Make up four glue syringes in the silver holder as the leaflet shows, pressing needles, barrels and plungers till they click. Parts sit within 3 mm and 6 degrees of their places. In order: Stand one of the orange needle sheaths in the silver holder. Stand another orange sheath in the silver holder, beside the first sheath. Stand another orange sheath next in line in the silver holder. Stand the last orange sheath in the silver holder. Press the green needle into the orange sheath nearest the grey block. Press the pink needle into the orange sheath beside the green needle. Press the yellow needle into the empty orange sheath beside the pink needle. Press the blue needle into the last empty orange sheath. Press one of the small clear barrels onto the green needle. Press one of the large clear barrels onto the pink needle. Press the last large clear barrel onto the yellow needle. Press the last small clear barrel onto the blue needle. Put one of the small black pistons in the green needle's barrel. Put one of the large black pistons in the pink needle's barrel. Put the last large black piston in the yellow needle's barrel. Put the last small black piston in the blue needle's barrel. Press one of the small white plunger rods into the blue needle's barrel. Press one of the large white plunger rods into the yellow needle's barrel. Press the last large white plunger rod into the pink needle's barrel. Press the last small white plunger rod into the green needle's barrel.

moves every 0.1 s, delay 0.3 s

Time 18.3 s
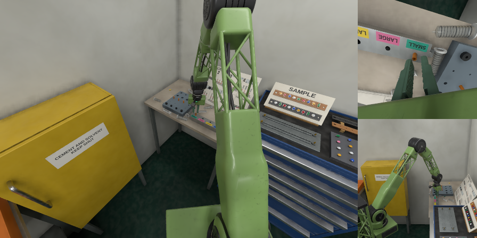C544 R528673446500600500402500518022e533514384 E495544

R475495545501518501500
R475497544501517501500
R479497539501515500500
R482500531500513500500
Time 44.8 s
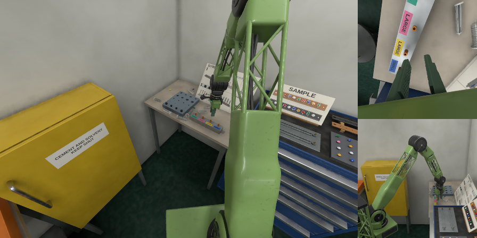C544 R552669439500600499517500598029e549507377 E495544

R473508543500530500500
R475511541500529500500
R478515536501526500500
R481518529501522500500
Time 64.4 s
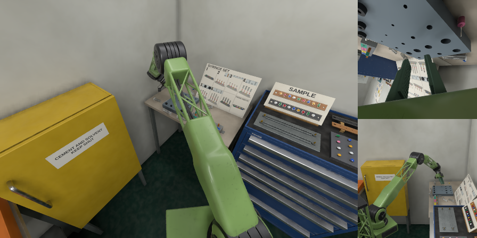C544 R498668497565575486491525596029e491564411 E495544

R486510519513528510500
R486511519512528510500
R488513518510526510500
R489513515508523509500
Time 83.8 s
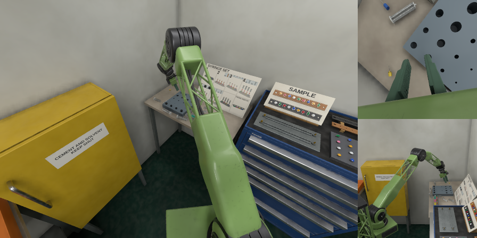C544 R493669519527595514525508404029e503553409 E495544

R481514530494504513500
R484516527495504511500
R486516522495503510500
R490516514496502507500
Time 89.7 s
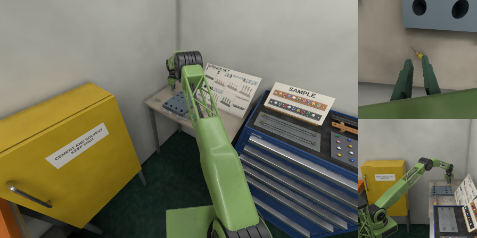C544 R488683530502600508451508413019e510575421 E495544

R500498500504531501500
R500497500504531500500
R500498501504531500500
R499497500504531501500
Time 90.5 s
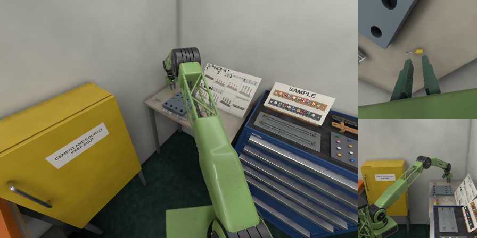C544 R488680530511598514402513484019e506571418 E495544

R500498500505531500500
R500497499505531501510
R500497499504531501500
R500498500504532501500
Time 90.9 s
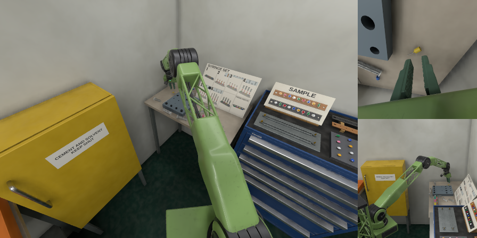C544 R487679530518597514407512536019e504572418 E495544

R499498500504532500500
R499497499504531500500
R499497499504531501500
R500497499504531501500
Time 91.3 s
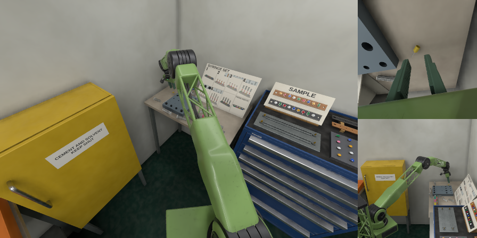C544 R487678530523597511434507575029e502574419 E495544

R500499500504529501500
R499501500503525500500
R499504499502517500500
R499506500501509500500
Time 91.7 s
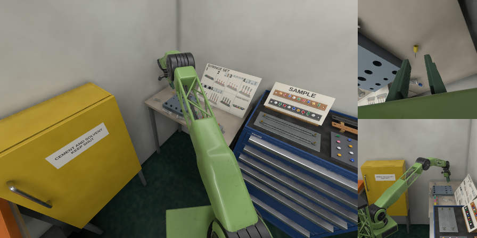C544 R487677529525597506468502595029e501578420 E495544

R501505500
R500505500
hold
hold
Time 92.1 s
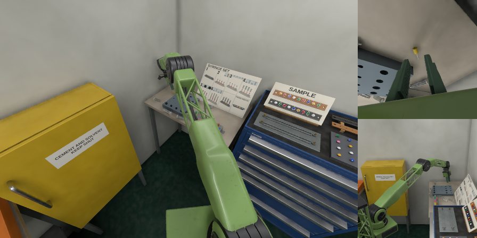C544 R487679529526597504484500599029e500581421 E495544

hold
R500506499500500500488
R500512499500501499500
R500518499
R500519499
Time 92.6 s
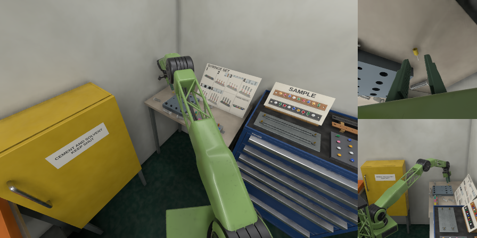C544 R487679529526597504484500599029e500582421 E495544

R501516499
R500512500
R500508500
R500504500
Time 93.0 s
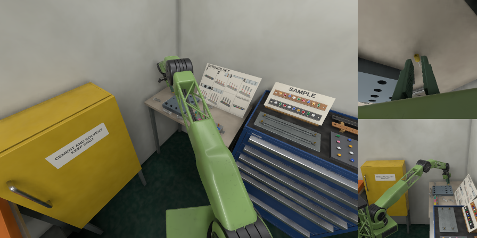C544 R487688529527596503485501599017e499586422 E495544

hold
R500501500501500500482
hold
hold
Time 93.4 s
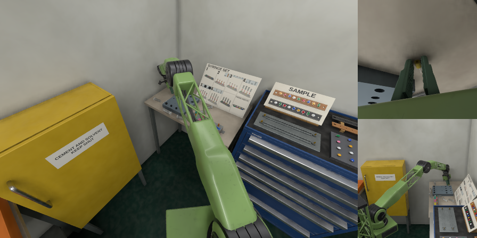C544 R487690529527596504485500599017e499587423 E495544

hold
hold
hold
R500495500
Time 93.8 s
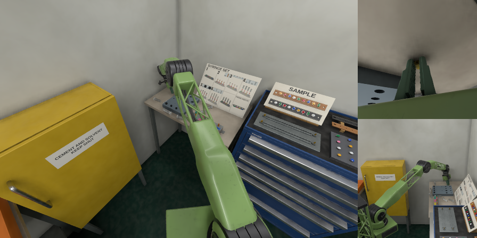C544 R487690529527596504485500599010e499586422 E495544

R501489499499500500500
R505482492496498502500
R510479484493494504500
R517476471488490508500
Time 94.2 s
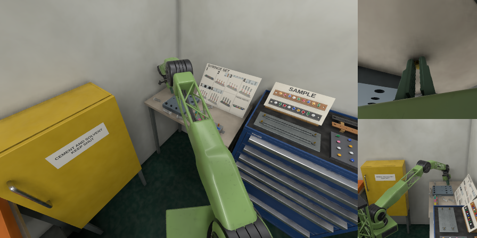C544 R487688528527596504485500599010e500585422 E495544

R523478460484487511500
R529480454481485513500
R529482451480484513500
R530485451480484513500
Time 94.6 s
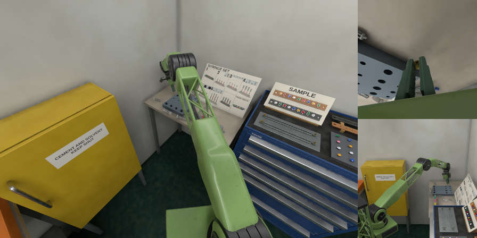C544 R494679517517598492471513595010e508571419 E495544

R530485450480484513500
R531486450480484513500
R531487450480484513500
R531488450480483513500
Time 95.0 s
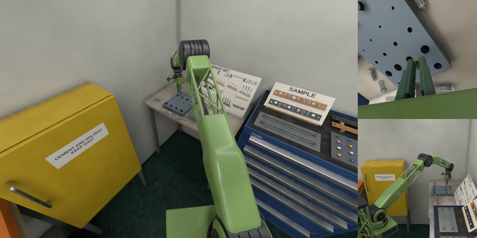C544 R506672496503595468446529579010e520558415 E495544

R531488451480483513500
R531488450479484513500
R532489450479484512500
R532489450480483512500
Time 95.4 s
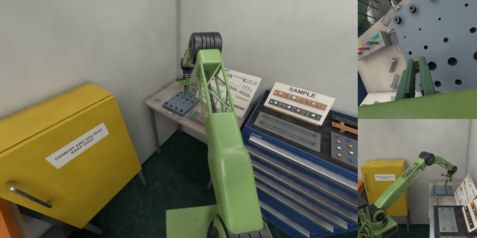C544 R518667478497584446425534557010e530552413 E495544

R532488451480483512500
R533489451480483512500
R534491451480483513500
R533492451480483513500
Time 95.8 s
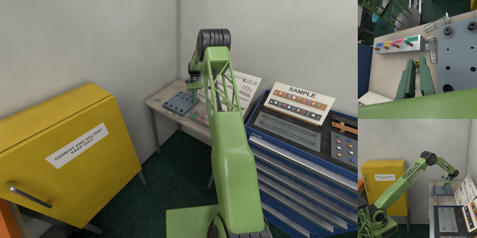C544 R531662456499566425409531528010e537550412 E495544

R534495452481484512500
R531499455482485511500
R528503461484486510500
R519507474488490507500
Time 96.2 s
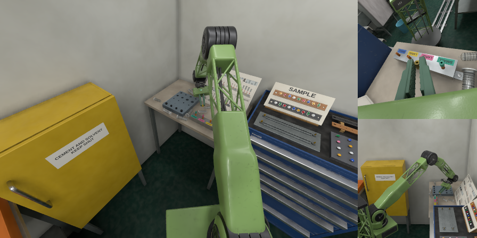C544 R546658433510540409401513495010e541548411 E495544

R510508485493494503500
R504507494497497501500
R501505498
R501503501
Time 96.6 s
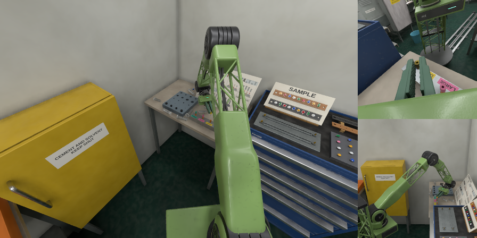C544 R555660421520527406402501480010e543550413 E495544

hold
R500500500
hold
R500501500
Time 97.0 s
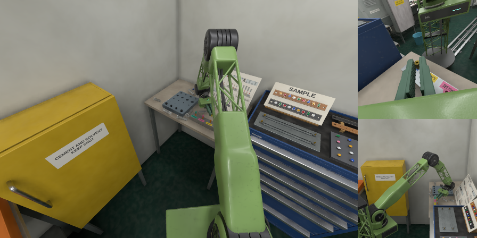C544 R555662420521525406402500478010e543551413 E495544

R500505500
R500509499
R500510499
R500510500
R500513500
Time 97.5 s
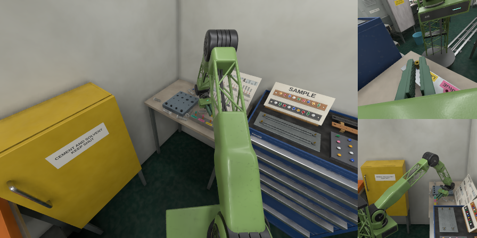C544 R555664420521525406402500478010e543552414 E495544

R500515500
R500513500
R500510500
R500508500
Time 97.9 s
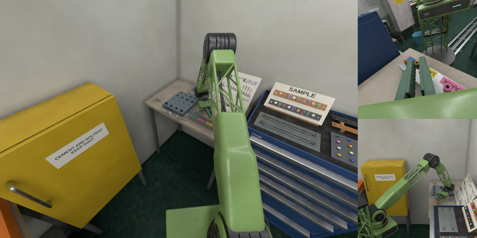C544 R555669420521525406402500478010e543556416 E495544

R500506500
hold
hold
R500502500
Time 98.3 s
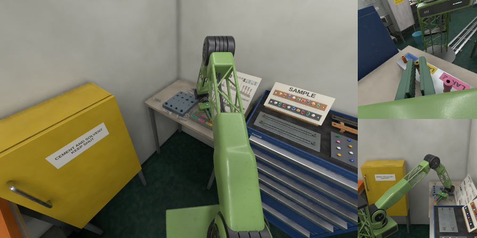C544 R555671420521524405402500478010e542559418 E495544

R500499500
R500498499
hold
R500499500
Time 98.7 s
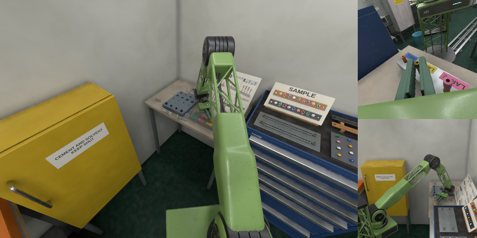C544 R555671420521525406402500478010e542558417 E495544

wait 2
R500501500
R500502500
hold
R500501500500500500510
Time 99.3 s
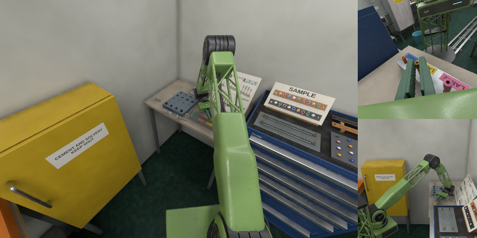C544 R555671420521525406402500478010e542558417 E495544

R500500500500500500509
hold
hold
hold
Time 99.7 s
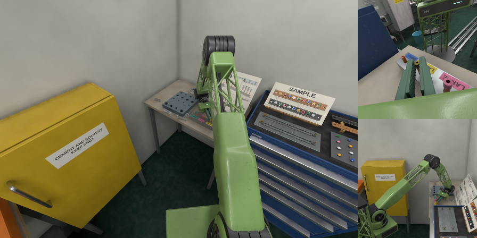C544 R555671420521525406402500478017e542558417 E495544

hold
R500495502
R499488503
R493481501503501500500
R485478500506503499510
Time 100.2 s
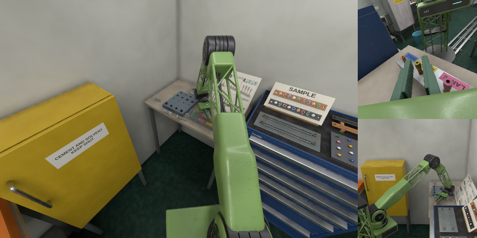C544 R555670420521525406402500478019e542558417 E495544

R474480507511506497500
R467488519515508496500
R470495534517509495500
R478501546517510495500
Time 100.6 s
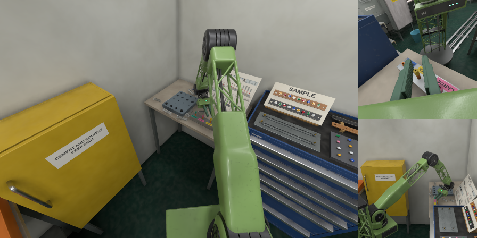C544 R549662422518533407402504483028e540548412 E495544

R484505553518510496500
R487506555518510496500
R488505555518510495500
R489507556519510495500
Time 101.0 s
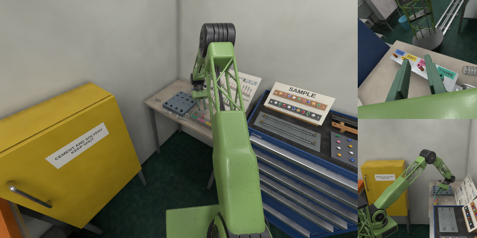C544 R539662440509555417401513498029e537546410 E495544

R489507556519510495500
R490508556519510495500
R490509557518509496500
R491507556519509496500
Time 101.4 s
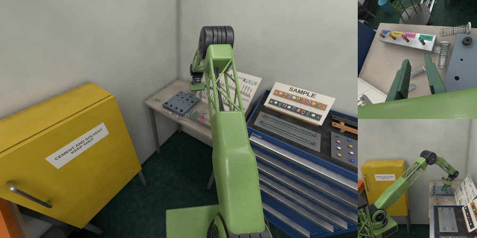C544 R533664466502576435404519519029e537549412 E495544

R492507557519510495500
R492507557519510495500
R494509558519509495500
R496508557519509495500
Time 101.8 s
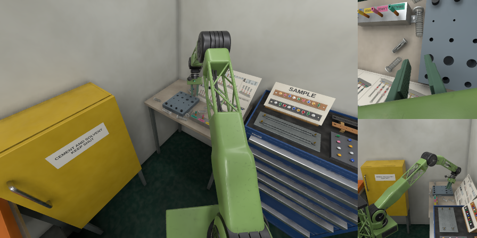C544 R529667490501590457409519538029e535554415 E495544

R498509557519509495500
R500510558519510495500
R504511557519510495500
R508513555519509495500
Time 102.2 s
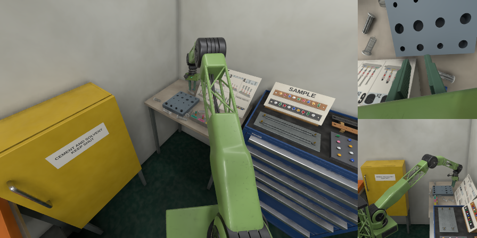C544 R527670514504598482417513553029e533562419 E495544

R513514549517508495500
R515515541515507496500
R512514528511505498500
R508511515506503499500
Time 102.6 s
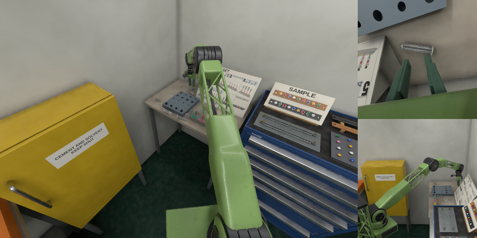C544 R531675536510599505425504566029e533573423 E495544

R504508506503501499500
R502506502
hold
hold
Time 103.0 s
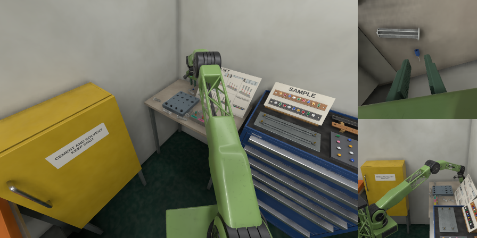C544 R534679542512599512428500569029e534577425 E495544

hold
R500506500500500500488
R500513500
R500518500
R500518499
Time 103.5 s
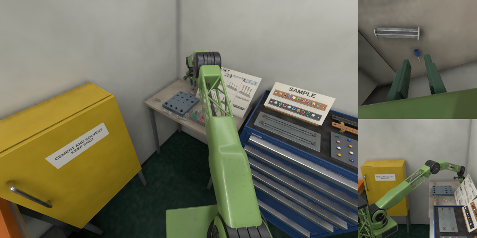C544 R534680542512599513428500569029e534578426 E495544

R500516500
R500513500
R500509500
R500505500
